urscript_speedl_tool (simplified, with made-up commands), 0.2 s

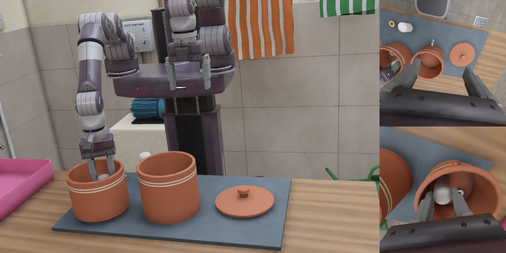R -314 530 1105, 0 100 0, -99 0 -17, 40. L -33 304 1184, 0 100 -1, 96 0 -29, 94. Base. Camera 663, -4 34 94, 99 11 0

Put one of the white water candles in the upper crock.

right: speedl(in_tool([-0.001, -0.001, 0.004, 0.00, 0.00, -0.01]), a=5)
right: rq_move(105)
left: speedl(in_tool([0.000, 0.000, 0.000, 0.00, 0.00, 0.00]), a=5)
left: rq_move(0)
set_base([0.000, 0.000, 0.00])
